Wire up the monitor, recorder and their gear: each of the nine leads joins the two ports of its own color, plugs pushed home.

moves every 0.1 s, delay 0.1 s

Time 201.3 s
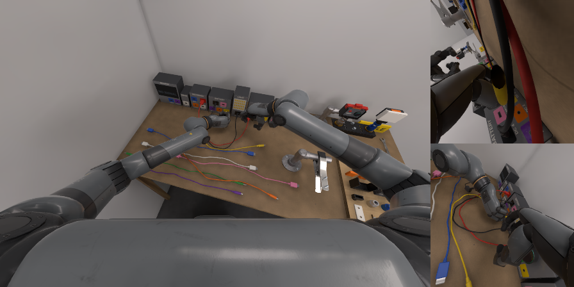C557 R540630359494600503431494572019t517522608i526571609m506544575r487540567e613583268 L513645386526523594405488529000t524454621i525437623m506465576r488467568e421603284 E500558

L501499512t504503502
L501499514t504504502
L501500513t504497500
L500499513t502490497
Lt500482494
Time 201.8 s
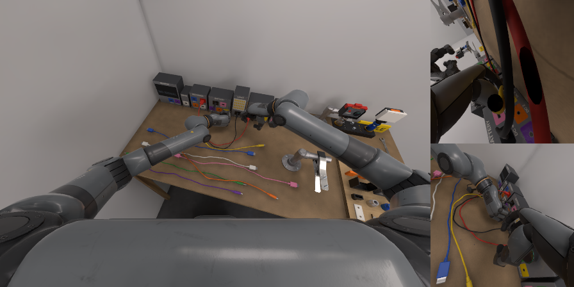C557 R540630359494600503431494572019t517522608i526571609m506544575r487540567e612583269 L513645388526523594405488530000t528465625i524445619m506465576r488467568e422602287 E500558

L497498509
L497499506
L497499504t496484494
L497499502501499500500t495478489
L496499500t494474486
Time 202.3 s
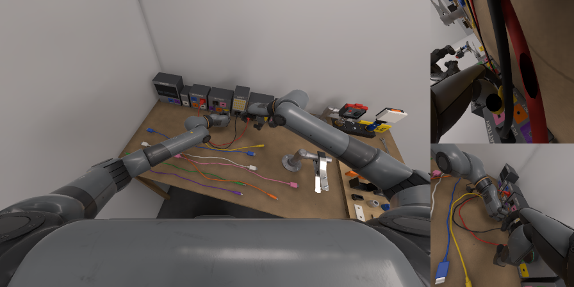C557 R540630359494600503431494572019t517522608i526571609m506544575r487540567e612583268 L513645387526523594405488529000t526463624i524444620m506465576r488467568e422602286 E500558

L497499498t496471484
Lt502471482
Lt506488494
Lt507500502
Lt506504504
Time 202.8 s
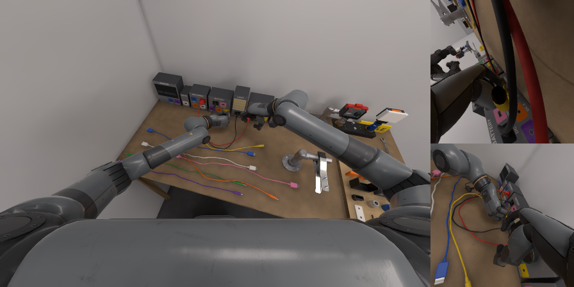C557 R540630359494600502431494572019t517522608i526571609m506544575r487540567e612583267 L512644386525522594405488529000t519449617i525442621m506465576r488467568e422604283 E500558

Lt506504503
hold
L497502501t507502500
Lt509501500
L500501501500500500500t506499499
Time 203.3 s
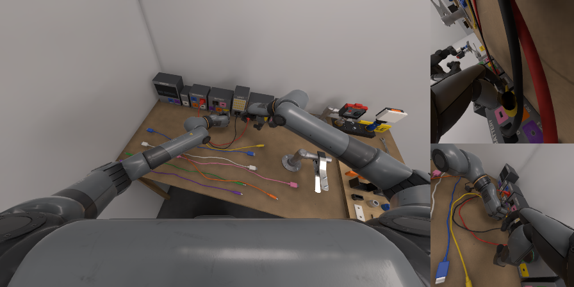C557 R540630359494600503431494572019t517522608i526571609m506544575r487540567e612583268 L513644386526522594405488529000t524457622i524447619m506465576r488467568e421604284 E500558

Lt503495499i500508496
Lt498494498
Lt496492498i499508496
L500501500t497494498
R501500500 L501501500t497515501i501488505
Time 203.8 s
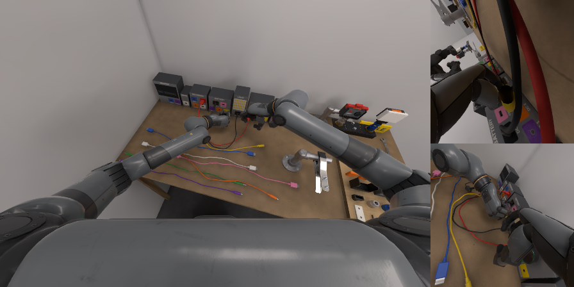C557 R540630359494600503431494572019t517522608i526571609m506544575r487540567e613583268 L513644386526522594405488529000t527461623i524451618m506465576r488467568e422604283 E500558

Li501485506
R500500500
Li501485505
Lt500502500i501484505
Li501484504
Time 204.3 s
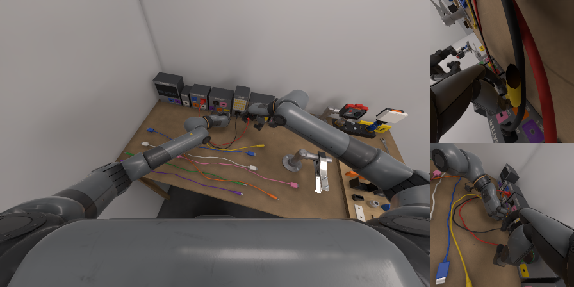C557 R541630359494600503431494572019t517522608i526571609m506544575r487540567e613583268 L513644386525522594405488529007t524475624i525437624m506465576r488467568e422604283 E500558

Li501488501
Li500494500
R499499500 L499499499i500499499
R499500500
Li500501499
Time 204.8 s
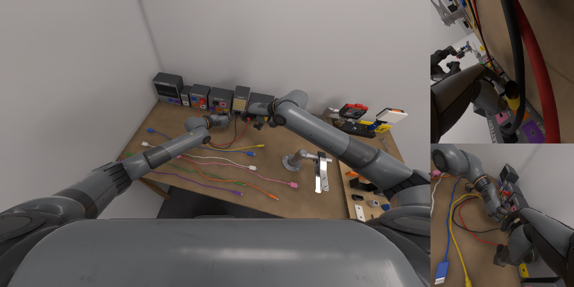C557 R540630359494600503431494572019t517522608i526571609m506544575r487540567e613583268 L513644386526522594405488529014t524476624i526425625m506465576r488467568e422604283 E500558

hold
hold
R500493500t500505500i500495500 L498496492
R500485500t500503500i500497499 L496492483
R500473499t500501500i500498500 L493481472
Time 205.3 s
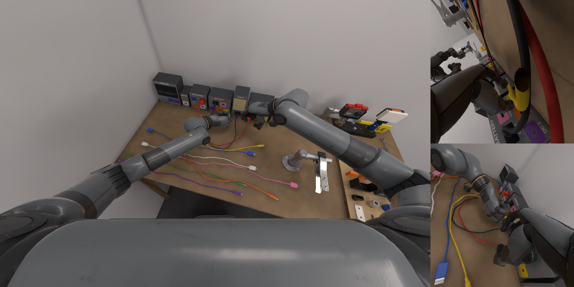C557 R540628359494600502431494572016t517524608i526568609m506544575r487540567e613583267 L512643383526522594405488529014t524476624i526425624m506465576r488467568e421605281 E500558

R500464499i500498499 L491470466
R500462500t500504498i499494498m500500498r500500498 L490466468
R500470500t500503500i500498500m500500501r500500501 L493469475
R500482501t500504499i500497499m500500499r500500499 L496481485e495504486
R500492501t500500501i500502501m500500501r500500501 L499492494e499502493
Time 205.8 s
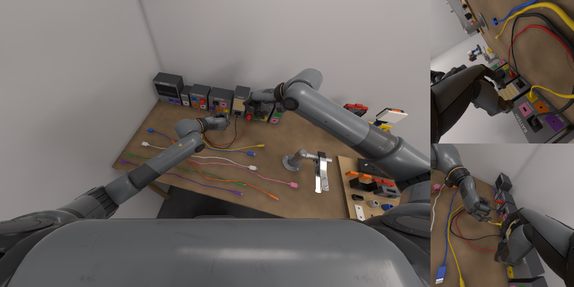C557 R541611359494600503431494572010t517527607i526564608m506544574r487540566e615576270 L508628369525522594405488529014t524476624i526425624m506465576r488467568e414611267 E500558

Le500501499
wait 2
L500499500
hold
R500500500
B500500495
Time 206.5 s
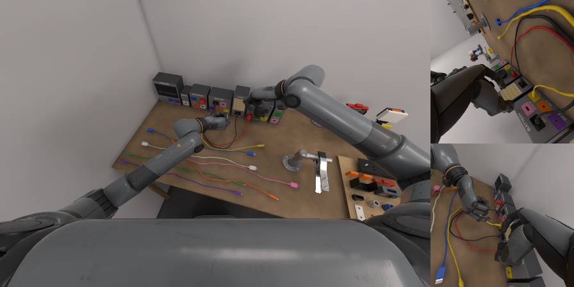C557 R540610359494600503431494572011t517527608i526565609m506544575r487540567e615575270 L508627368525522594405488528014t525476624i526425624m506465576r488467568e414611265 E500558

B499500482
B498500468
R502500499 L502500499 B498500465
B499500477
R500500500 L500500500 B504500497
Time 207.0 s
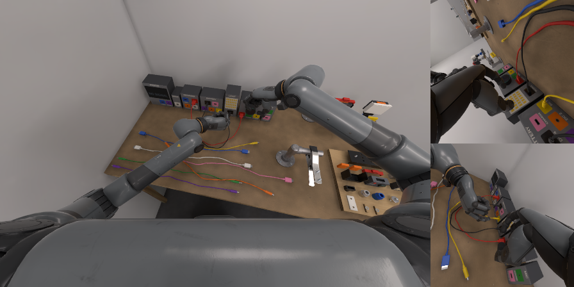C557 R541610359494600502431494572011t517527608i526565609m506544575r487540567e615575270 L508627368526522594405488529014t525476624i526425624m506465576r488467568e414611265 E500558

L497500501 B516500513
B526501521
R498502505 B527501519
B516500509
B507500492
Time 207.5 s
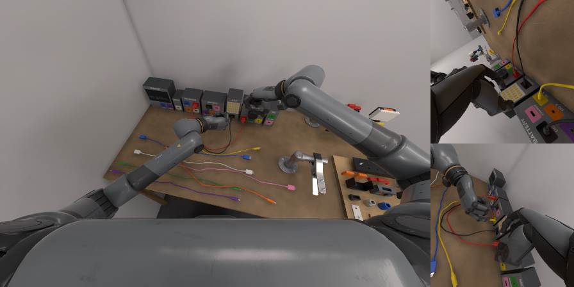C558 R540610358494600502431494572011t517527608i526565609m506544575r487540567e616575269 L508627368525522594405488528014t525476624i526425624m506465576r488467568e414611264 E500558

B506500474
R502496491 B510500458
L502500500 B512499453
B510500463
R500502504 L500503504 B506500483
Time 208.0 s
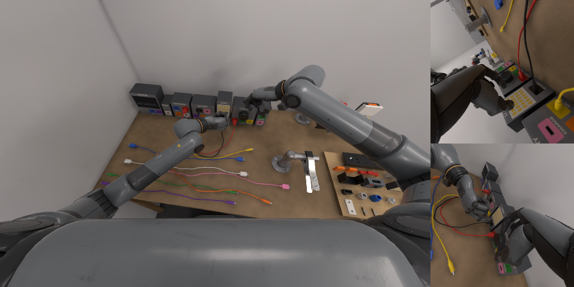C557 R541609359494600503431494572011t517527608i526565609m506544575r487540567e615575271 L508626368526522594405488529014t525476624i526425624m506465576r488467568e414611266 E500558

R498497498 L497498497
hold
L498499498
hold
hold
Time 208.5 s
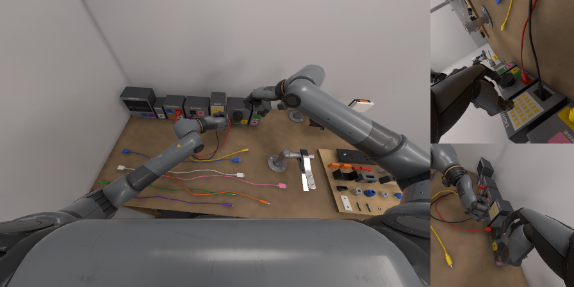C557 R541609359494600503431494572011t517527608i526565609m506544575r487540567e616575271 L508626368525522594405488528014t525476624i526425624m506465576r488467568e414611266 E500558

R501501500
hold
hold
hold
R500504498500503500500
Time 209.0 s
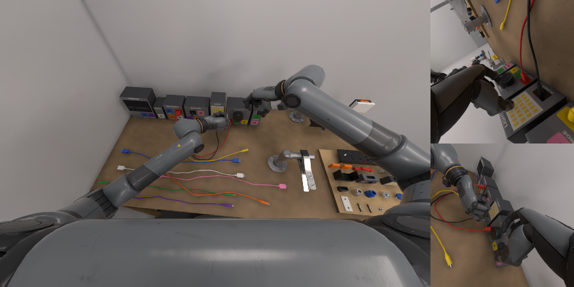C557 R541610359494600503431494572011t517527608i526565609m506544575r487540567e615575270 L508627368525522594405488528014t525476624i526425624m506465576r488467568e414611265 E500558

R500508495500508500500
R499514489500515500500
R498519485500520500500
R497523482500524500500
R497525481500527500500
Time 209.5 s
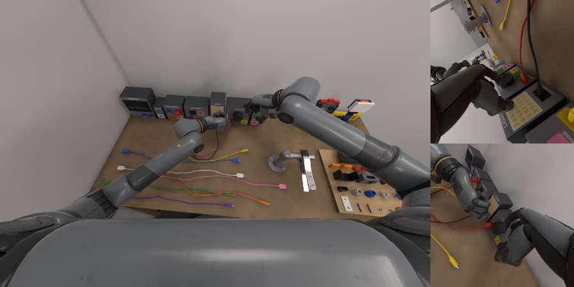C557 R540616355495600504447494585011t517527608i526565609m506544575r487540567e616580265 L508627368525522594405488528014t525476624i526425624m506465576r488467568e414611265 E500558

R497526481500527500500
R498526481500527500500
R498526481500528499500
R498527482500527499500
R498532484500525499500
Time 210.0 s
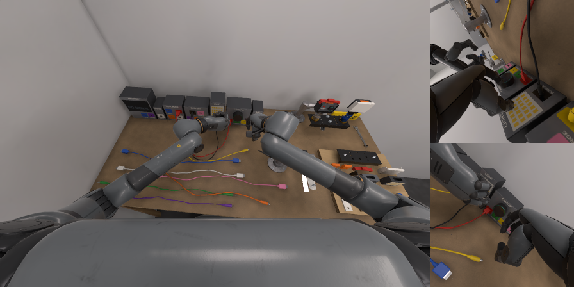C557 R539630344497600505496494600011t517527608i526565609m506544575r487540567e608596255 L508627368525522594405488528014t525476624i526425624m506465576r488467568e414611265 E500558

R499537486500521500500
R499536490500514500500
R499530496500506499500
R500520499
R500509500501500500500
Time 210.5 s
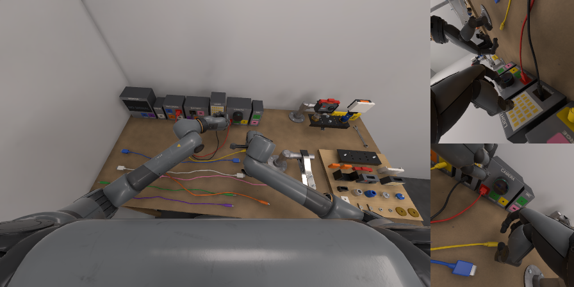C557 R538648338499600506528494596011t517527608i526565609m506544575r487540567e599606249 L508627368525522594405488528014t525476624i526425624m506465576r488467568e414611265 E500558

hold
R500500500500500500500
hold
hold
hold
